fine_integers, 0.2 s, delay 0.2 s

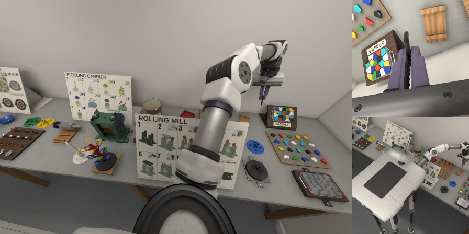R 814 -361 1092, -9 -24 -97, 31 91 -26, 5. Base. Head 9 46. Camera 250 12 1458, 69 10 -72, 15 -99 0
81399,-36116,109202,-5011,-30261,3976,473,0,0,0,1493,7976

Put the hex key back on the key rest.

81536,-36156,103896,-4955,-30280,4028,0,-3,-4,0,1466,7976
